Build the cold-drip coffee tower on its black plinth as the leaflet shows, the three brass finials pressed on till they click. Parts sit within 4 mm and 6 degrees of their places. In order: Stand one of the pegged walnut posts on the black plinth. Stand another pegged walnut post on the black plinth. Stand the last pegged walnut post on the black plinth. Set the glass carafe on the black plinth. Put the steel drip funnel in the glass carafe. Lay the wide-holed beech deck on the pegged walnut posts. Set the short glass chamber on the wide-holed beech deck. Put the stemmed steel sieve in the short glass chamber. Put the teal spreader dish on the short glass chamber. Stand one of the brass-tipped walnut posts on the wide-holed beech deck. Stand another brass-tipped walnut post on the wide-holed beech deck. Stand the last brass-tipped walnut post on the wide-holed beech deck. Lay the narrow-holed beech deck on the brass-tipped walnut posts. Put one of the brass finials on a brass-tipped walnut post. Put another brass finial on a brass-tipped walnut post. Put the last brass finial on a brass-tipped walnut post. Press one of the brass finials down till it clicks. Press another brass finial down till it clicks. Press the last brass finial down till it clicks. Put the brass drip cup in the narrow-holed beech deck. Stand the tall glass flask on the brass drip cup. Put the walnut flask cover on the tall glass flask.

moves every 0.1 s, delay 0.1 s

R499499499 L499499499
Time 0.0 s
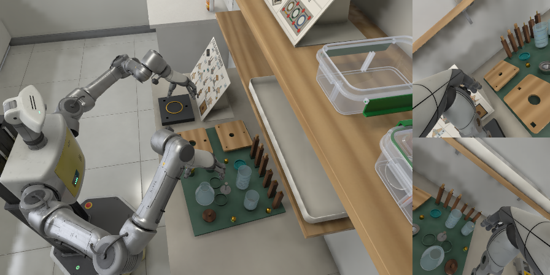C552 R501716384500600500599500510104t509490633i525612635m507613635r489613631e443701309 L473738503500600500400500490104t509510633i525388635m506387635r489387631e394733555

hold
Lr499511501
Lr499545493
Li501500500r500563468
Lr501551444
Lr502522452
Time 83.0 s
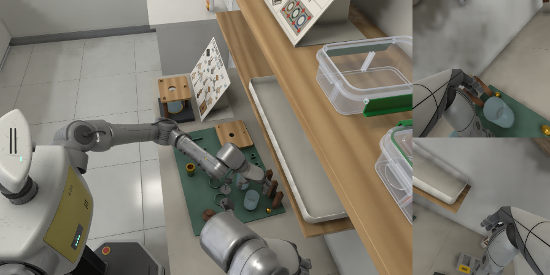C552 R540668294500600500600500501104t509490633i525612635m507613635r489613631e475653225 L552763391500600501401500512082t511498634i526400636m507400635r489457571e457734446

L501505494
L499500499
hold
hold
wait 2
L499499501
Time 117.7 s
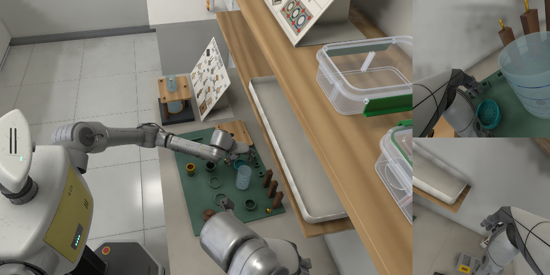C552 R540668294500600500600500501104t509490633i525612635m507613635r489613631e475653225 L546786441500600500406500465083t511499634i525400635m507399635r489457571e436749452

hold
hold
L499500501
hold
hold
hold
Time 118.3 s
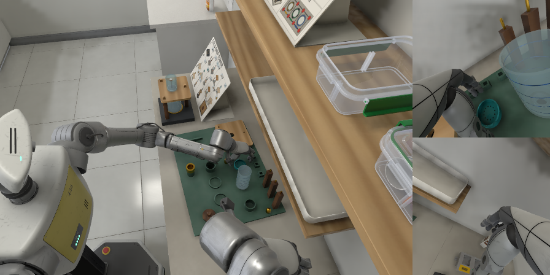C552 R540668294500600500600500501104t509490633i525612635m507613635r489613631e475653225 L546786441500600500406500465083t511499634i525400635m507399635r489457571e436749452

L499505499t501496500i500504500m500504500
L500512499t501494500i500506500m500505500
L500516500t501494500i500506500m500505500
L499513500t501494500i500506500m500505500
L499507499m500505500
L499502499t500496500m500502500
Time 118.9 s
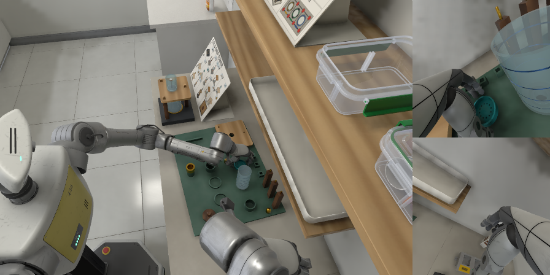C552 R540668294500600500600500501104t509490633i525612635m507613635r489613631e475653225 L546792441500600500406500465069t512492634i525407635m507405635r489457571e435750450

Lt500499500m500501500
Lm500501500
Lt500498500i500502500m500502500
Lt501495500i500505500m500505500
Li500505500m500505500
Lt501495500i500505500m500505500
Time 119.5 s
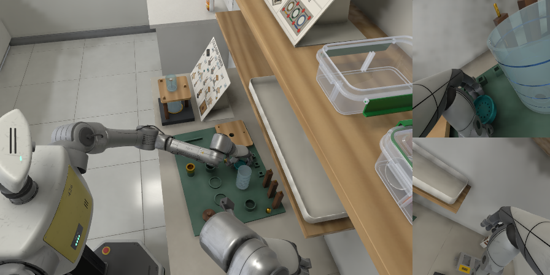C552 R540668294500600500600500501104t509490633i525612635m507613635r489613631e475653225 L546793441500600500406500465058t513486634i525413635m506411635r489457571e435751450

Lt501496500i500505500m500505500
Lt500501500i500505500m501500500
Lt500496500i500501500m500501500
Lt501491499i500501499m500503499r500499497
L499498500t501486499i499503500m500505499r500500497
L499492500t501488499i499505500r500500497e504494503
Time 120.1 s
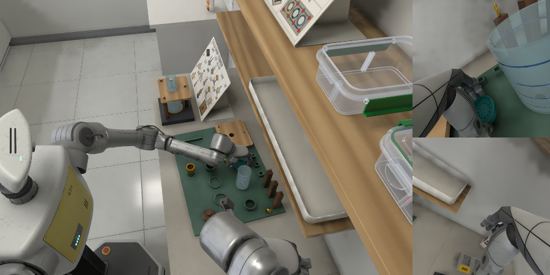C552 R540668294500600500600500501104t509490633i525612635m507613635r489613631e475653225 L546793441500600500406500465053t513484634i526415635m507414635r489456571e435751450

L499486500t501489499i499507500m500507499r500500497
L499481500t500489499r500500497
L499481499t500489499r500500497
L499486499t500488499r500499497
Lt501488499r500499497
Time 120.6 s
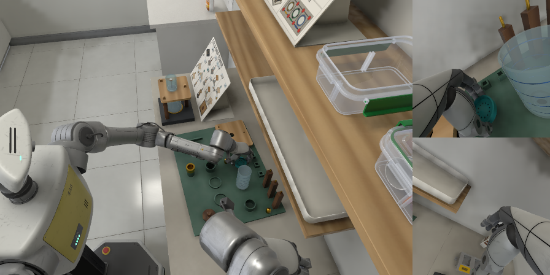C552 R540668294500600500600500501104t509490633i525612635m507613635r489613631e475653225 L546786441500600500406500465052t513484634i525416636m507415635r489456565e436748452

Lt501488499m500506499r500499497
Lt501488498
L498498501t500488498r500499498
L492494507t500488498
L485488515t500488499r500498499
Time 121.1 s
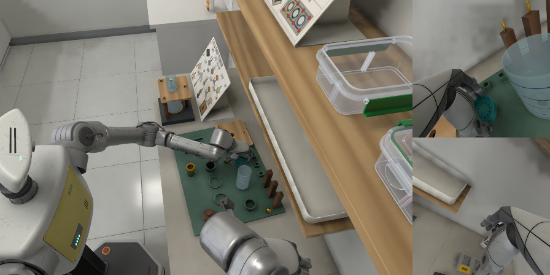C552 R540668294500600500600500501104t509490633i525612635m507613635r489613631e475653225 L546785442500600500406500465052t513483634i525416636m507415635r489455561e436748452

L477482525t500488499
L471477532500499500500t500488499
L467474536t500488499
L466473537500498500500t500488499
L466473538500497501500t500488498
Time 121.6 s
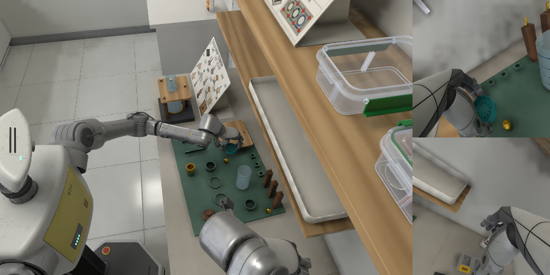C552 R540668294500600500600500501104t509490633i525612635m507613635r489613631e475653225 L532775457501600500407501464052t513484634i525416636m507415635r489453560e424744463

L466473538500497501500t500488498
L466472538500497500500t500488498
L465472537500496500500t500488499
L465472537500495501500t500488499
L466471537500495501500t500488499
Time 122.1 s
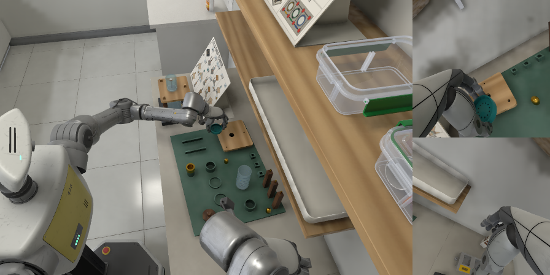C552 R540668295500600500600500501104t509490633i525612635m507613635r489613631e475653225 L514761476501600500409501458052t513484634i525416636m507415635r489453560e407735475

L467471537500496500500t500488498
L466472537500496500500t500488498
L466472536500495501500t500488498
L466471536501495501500t500488499
L466471537501495500500t500488499
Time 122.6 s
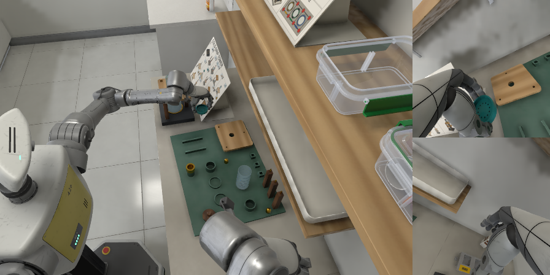C552 R540668295500600500600500501104t509490633i525612635m507613635r489613631e475653225 L497747495501600500413500451052t513483634i525416636m507415635r489453560e391724482

L466472537500495500500t500488499
L466473537500495501500t500488499
L466473537501495501500t500488498
L465475538501495500500t500488498
L464477538500496500500t500488498
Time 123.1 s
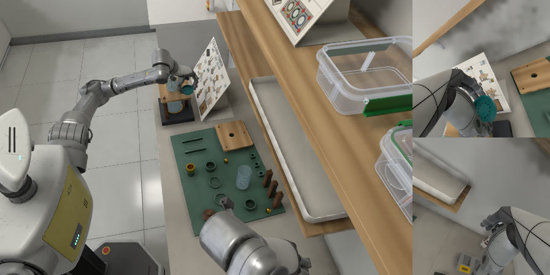C552 R540668295500600500600500501104t509490633i525612635m507613635r489613631e475653225 L479733515501600500417501444052t513483634i525416636m507415635r489453560e379717484

L463480539500496501500t500488499
L464483539501497501500t500488499
L467490536501498500500t500488499
L472498529t500488498
L482508517t500488498
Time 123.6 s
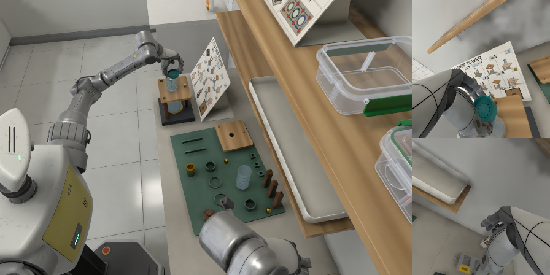C552 R540668295500600500600500501104t509490633i525612635m507613635r489613631e475653225 L460726536501600500420501440052t513484634i525416636m507415635r489453560e369714483

L493513505t500488498
L499510499t500488499
Lt500488499
Lt500488499
Lt500488499
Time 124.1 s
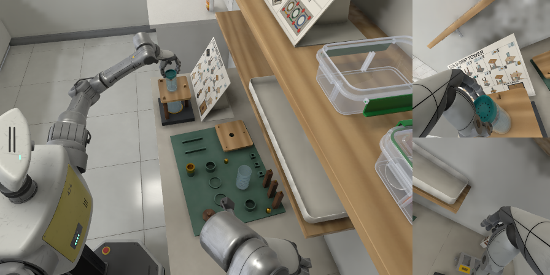C552 R540668294500600500600500501104t509490633i525612635m507613635r489613631e475653225 L459730538501600500420501440052t513484634i525416636m507415635r489453560e368716482

Lt500488498
Lt500488498
Lt499488498
L499498498t499488499
Lt499488499
Lt499488499
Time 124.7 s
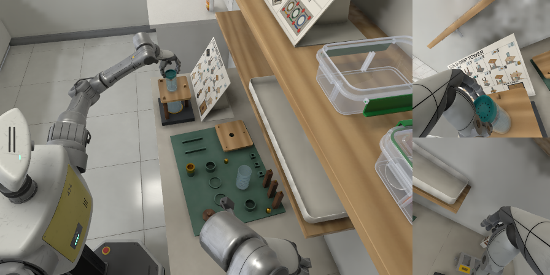C552 R540668295500600500600500501104t509490633i525612635m507613635r489613631e475653225 L458730538501600500420501440052t513484634i525416636m507415635r489453560e368716482

Lt499488498
Lt499488498
L499501499t499488498
L498503498501499501500t499488499
L498505498t499488499
L499504499501500500500t499488499
L499504499t499488498
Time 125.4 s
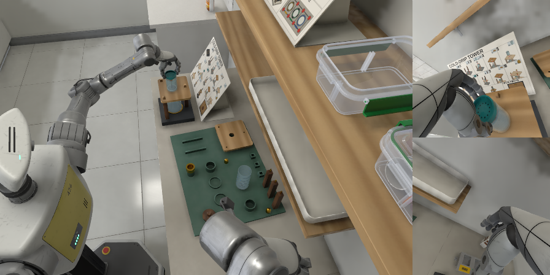C552 R540668295500600500600500501104t509490633i525612635m507613635r489613631e475653225 L458731537500600501421500439052t513484634i525416636m507415635r489453560e368716482

L499504499t499488498
L499504499t499488498
Lt499488498
Lt499488499
Lt499488499
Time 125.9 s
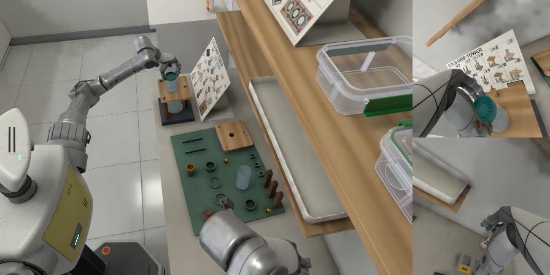C552 R540668294500600500600500501104t509490633i525612635m507613635r489613631e475653225 L458734538500600502421501439052t513484634i525416636m507415635r489453560e368718481

Lt499488499m500505499
Lt499494499i500503499m500503499
L498498499t500500499i500501500m500501500
Lt500501500i500499500m500499500
L499497499
Lt500500501i500499500m500499500
L499496499t500501500i500498500m500498500
L499491498t499504500i500495500m500495500
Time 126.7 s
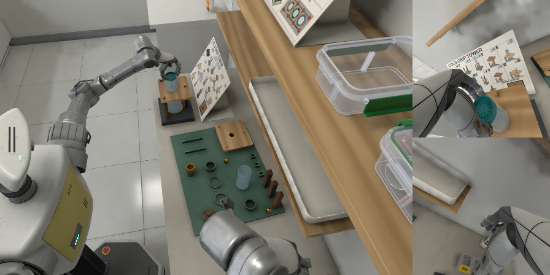C552 R540668295500600500600500501104t509490633i525612635m507613635r489613631e475653225 L458733538500600501421501439055t513486634i526415636m507413635r489453560e368718482

L499482498t499504500i500494500m500495500r500502505
L507480490m500497500e505487506
L519486476r500501506
L530495464500501500500r500501506
L535501459500502500500
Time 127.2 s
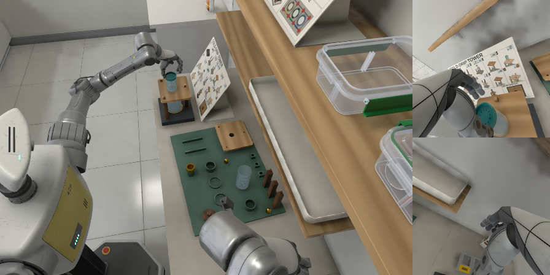C552 R540668295500600500600500501104t509490633i525612635m507613635r489613631e475653225 L462727533500600502421501439065t512490634i526408636m507408635r489455566e369714483

L537506458500502500500r500501503
L537509459500503499500r500501502
L536512460499504499500
L535514461499504499500
L536516461500504499500
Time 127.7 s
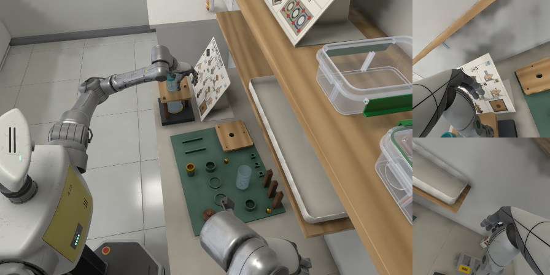C552 R540668295500600500600500501104t509490633i525612635m507613635r489613631e475653225 L482731513500600502418501443065t512490634i526408636m507408635r489457571e380714485

L536517461500505499500
L536518461500506499500
L536518462499506499500
L536518462499505499500
L536517462499505499500
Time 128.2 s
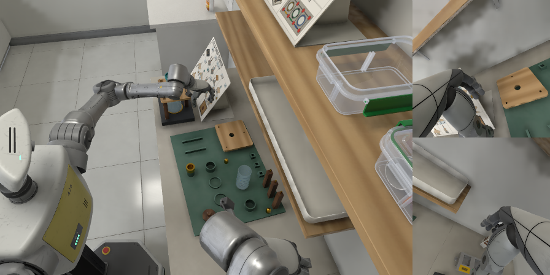C552 R540668294500600500600500501104t509490633i525612635m507613635r489613631e475653225 L501741494500600502413501450065t512490634i526408636m507408635r489457571e394717485

L536517461500506499500
L536516461500506499500
L536516461500506498500
L536515461500506498500
L536515460500505499500
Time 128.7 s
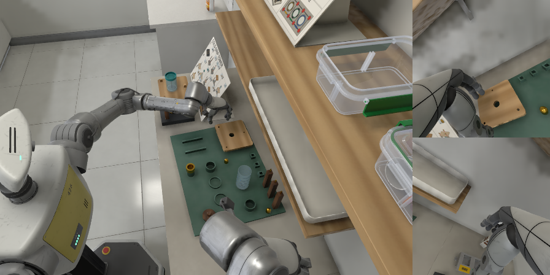C552 R540668294500600500600500501104t509490633i525612635m507613635r489613631e475653225 L521750474501600502409502459065t512490634i526408636m507408635r489457571e413725479

L536514460499505499500
L536514460499505499500
L536514461500505499500
L536514461500504499500
L537513461500504499500
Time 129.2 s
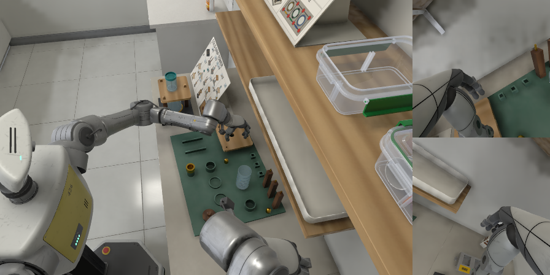C552 R540668294500600500600500501104t509490633i525612635m507613635r489613631e475653225 L541758455502600501406502467065t512490634i526408636m507408635r489457571e433732468

L537513461500503499500
L536514461500503499500
L534515463
L533514465500502499500
L528512470
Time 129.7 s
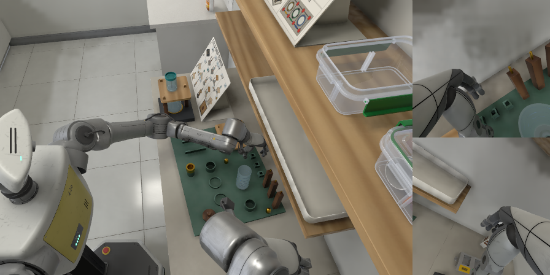C552 R540668294500600500600500501104t509490633i525612635m507613635r489613631e475653225 L561766435502600501404502473065t512490634i526408636m507408635r489457571e452735452

L520509478
L511506487
L504502495
hold
hold
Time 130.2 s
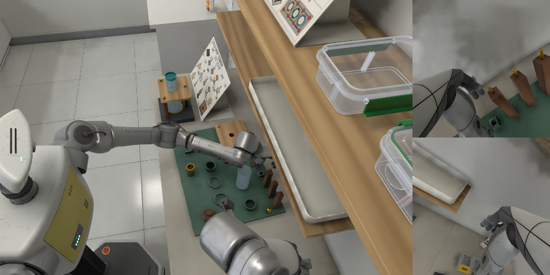C552 R540668294500600500600500501104t509490633i525612635m507613635r489613631e475653225 L571771425502600501404502474065t512490634i526408636m507408635r489457571e460735442

hold
hold
hold
L499499501
hold
hold
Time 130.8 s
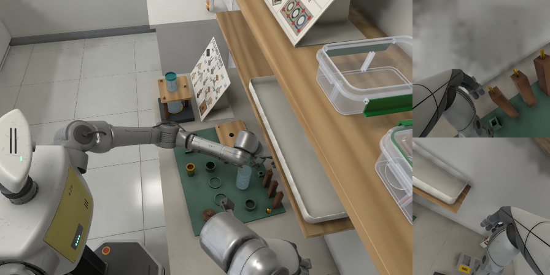C552 R540668294500600500600500501104t509490633i525612635m507613635r489613631e475653225 L571771425502600501404503474065t512490634i526408636m507408635r489457571e460735442

hold
L500500497t500498500i500503500m500504500
L501501493500500499500t501494500i500507500m500507500
L501501491t501491500i500509500m500510500
L501500491t502490500i500510500m500510500
L501500491t502490500i500510500m500511500
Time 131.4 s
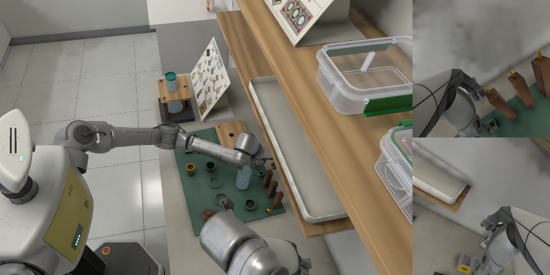C552 R540668294500600500600500501104t509490633i525612635m507613635r489613631e475653225 L572771423503600501404503474053t513485634i526415636m507415636r489457571e461736441

L501500491t502490500m500505500
L501500492t501492500i500506500m500505500
L501500492t501497500i500505500m500504500
L501500492i500502500m500502500
L501500491t501492498i499505499m500505499r500500499
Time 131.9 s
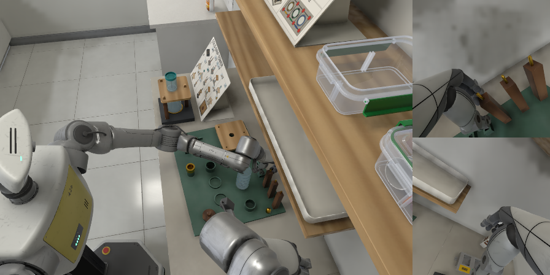C552 R540668294500600500600500501104t509490633i525612635m507613635r489613631e475653225 L573772419503600501404503474028t515472634i526427636m507427636r489457571e462736438

L501500491t500499500i500501500m500501500r500499500
L501500492r500500501
L500499495r500500501
L499499498t500501500
hold
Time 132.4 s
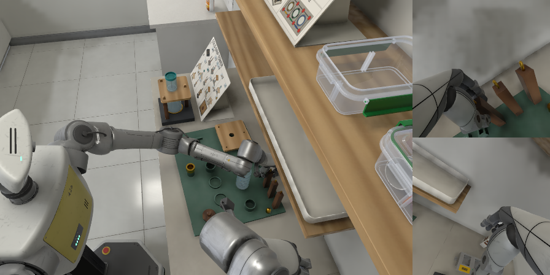C552 R540668294500600500600500501104t509490633i525612635m507613635r489613631e475653225 L574772415503600501404503474025t515470634i526429636m507429635r489456572e464736435

hold
hold
Lt500497500i500504500m500503500
Lt501495500i500506500m500505500
Li500506500m500505500
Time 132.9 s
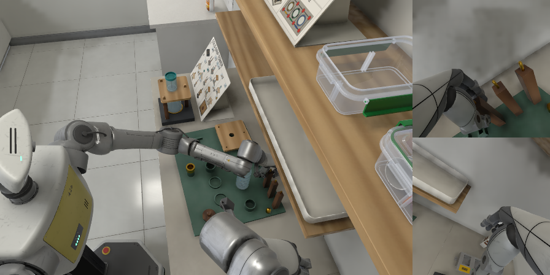C552 R540668294500600500600500501104t509490633i525612635m507613635r489613631e475653225 L574773415503600501404503474024t515470634i526430636m507430636r489456572e464736435

Lt500501500i500502500
Lt501493498i499504498m500503498r500500499
Lt501485496i499507497m500506497r500500497
Lt502478493i498509497m499508496r500500497
Lt502480493r500500497
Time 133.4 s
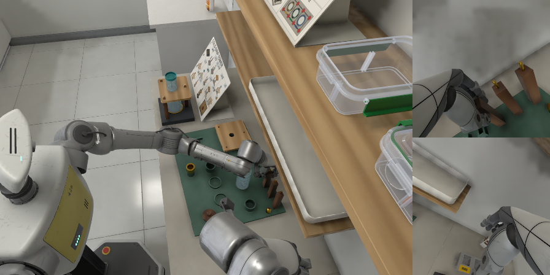C552 R540668294500600500600500501104t509490633i525612635m507613635r489613631e475653225 L574773415503600501404503474018t516468634i526434635m507433635r489456571e464736435

L499497500t502480494i498510497m499509497r500500497
L499492500t501481494m500509496r500500497
L499487500t501481494r500500497e505492502
L498485500t501481494r500499497
L498487500t501481494r500499497
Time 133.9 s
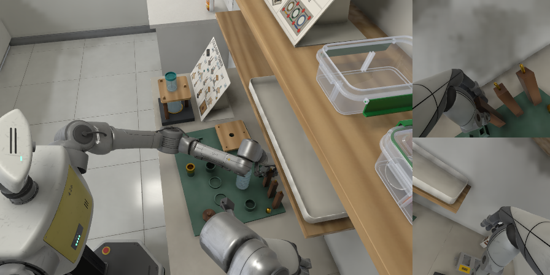C552 R540668294500600500600500501104t509490633i525612635m507613635r489613631e475653225 L574770415503600501404503474017t516467634i525434636m507433635r489456565e464735436

Lt501481494r500499497
L499496500t501481494r500499497
Lt501481494
Lt501481494r500499499
L497498503t501481494r500499499
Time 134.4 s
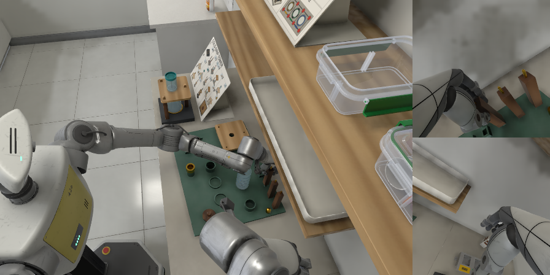C552 R540668294500600500600500501104t509490633i525612635m507613635r489613631e475653225 L574767415503600501404503474017t516467634i525434636m507433635r489455561e465734437

L491495511t501481494
L483491521t501481494
L475487531t501481494
L470485538t501481494
L467484542t501481494
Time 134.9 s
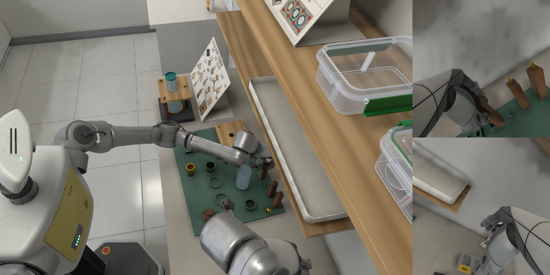C552 R540668294500600500600500501104t509490633i525612635m507613635r489613631e475653225 L568764423504600501404504474017t516467634i525434636m507433635r489454560e459734444

L466483544t501481494
L466483544t501481494
L466483544t501481494e469488534
L466482543500501501500t501481494
L466482543t501481494
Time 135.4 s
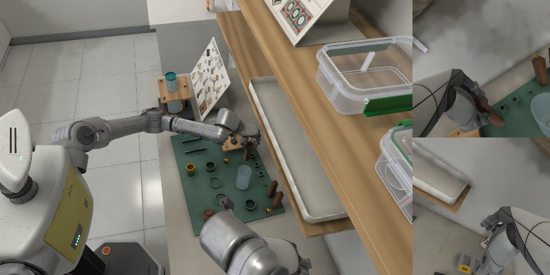C552 R540668294500600500600500501104t509490633i525612635m507613635r489613631e475653225 L551756445504600501404504474017t516467634i525434636m507433635r489454560e442732462

L466482543t500481494
L466483544t500481494
L466482543t500481494
L466482543500501500500t500481494
L466482543t500481494
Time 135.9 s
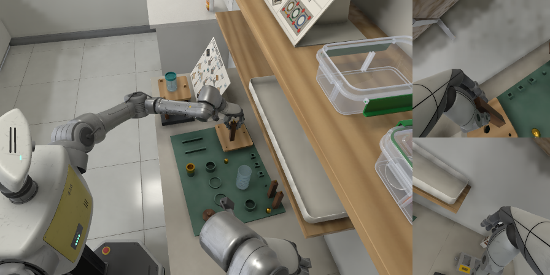C552 R540668295500600500600500501104t509490633i525612635m507613635r489613631e475653225 L534748467503600501403503475017t516467634i525434636m507433635r489454560e423724476

L466483542t500481494
L466483542499501501500t500481494
L466482542t500481494
L466482542t500481494
L466482542t500481494m499508497
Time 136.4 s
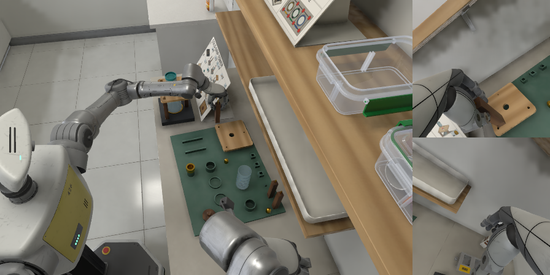C552 R540668295500600500600500501104t509490633i525612635m507613635r489613631e475653225 L516739490503600499403503476017t516467634i525434636m507433635r489454560e404714485

L466482543t500481494
L467483542500501500500t500481494
L467483542t500481494
L466483542t500481494
L466482542t500481494
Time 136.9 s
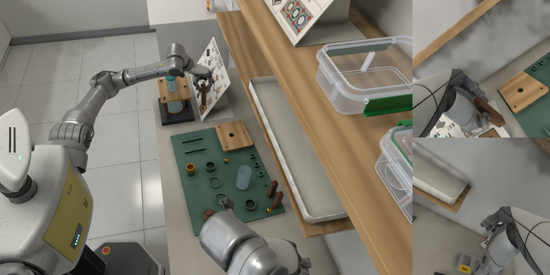C552 R540668294500600500600500501104t509490633i525612635m507613635r489613631e475653225 L499731512504600499403503477017t516467634i525434636m506433635r489454560e390707488

L466482542t500481494
L466482542t499481494
L468484541t499481494
L471487536t499481494
L478495527t499481494
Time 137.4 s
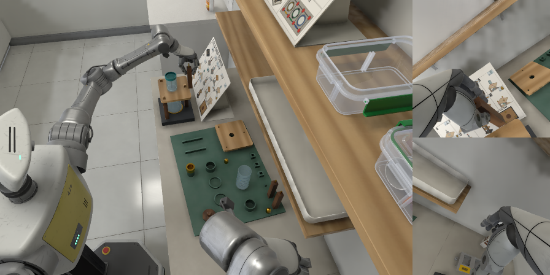C552 R540668295500600500600500501104t509490633i525612635m507613635r489613631e475653225 L481722534504600499403504478017t516467634i525434636m506433635r489454560e384702489

L488505513t499481494
L496511503t499481494
Lt499481494
L499502498t499481494
Lt499481494
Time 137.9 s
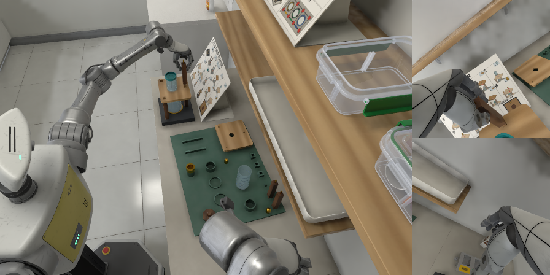C552 R540668295500600500600500501104t509490633i525612635m507613635r489613631e475653225 L476724542503600499403503477017t516467634i525434636m506433635r489454560e383703488

Lt499481494
Lt499481494
Lt498481494
L499498498t498481494
L499497497t498481494
Lt498481494
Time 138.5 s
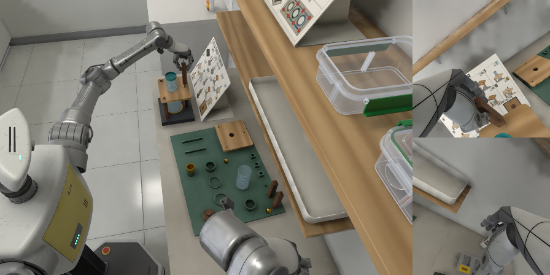C552 R540668295500600500600500501104t509490633i525612635m507613635r489613631e475653225 L476725542503600499403503477017t516467634i525434636m506433635r489454560e383703488

Lt498481494
Lt498481494
Lt498481494i499510497
L499502499501501500500t498481494
L498505500501502500500t498481494
L498507500t498481494
L499506499t498481494
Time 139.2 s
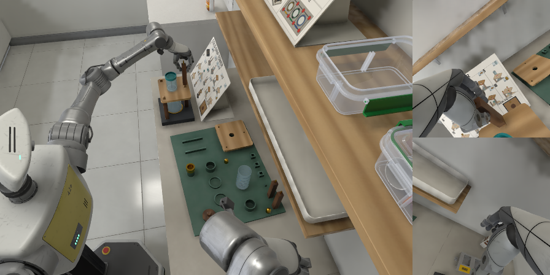C552 R540668294500600500600500501104t509490633i525612635m507613635r489613631e475653225 L475726542503600500402503479017t516467634i526434636m506433635r489454560e383703488

L499508498t498481494
L499510498t498481494
L498508499t498481494
L499503499t497481494
Lt497481494
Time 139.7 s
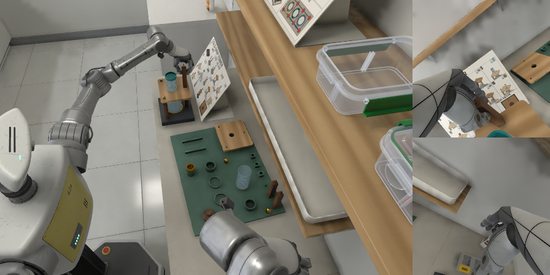C552 R540668295500600500600500501104t509490633i525612635m507613635r489613631e475653225 L475731542503600500402503479017t516467634i526434636m506433635r489454560e382706488

Lt497481494
Lt498484495i499509497m500507497
Lt499493498i499504499m500503499
L498498499t500501500i500499500m499500500
Lm500499500
L499498499i500499500m500499500
L499497499t500500499i500499500m500499500
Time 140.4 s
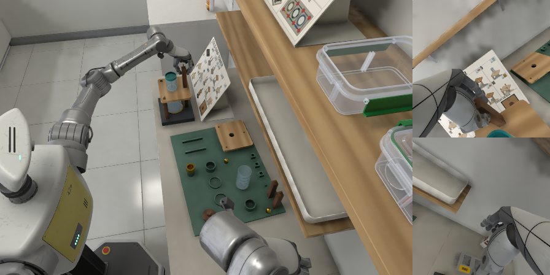C552 R540668295500600500600500501104t509490633i525612635m507613635r489613631e475653225 L475731542503600500402503479020t515469634i526433636m506432636r489454560e382706488

L499495499t500502500i500498500m500498500
L499488498t499506500i500493500m500494500r500501502
L499479498t499509501i500490500m500491500r500501506
L498468498t498510500i500489500m500490500r500501507
L499460498t499506500r500501506
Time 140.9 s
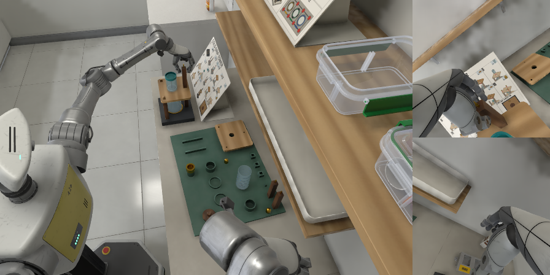C552 R540668295500600500600500501104t509490633i525612635m507613635r489613631e475653225 L476727542503600500402503479032t515474634i526425636m506426636r489455562e383704488

L504466485t500502500r500501505
L511480469r500501504
L518497458
L524506453
L528512454
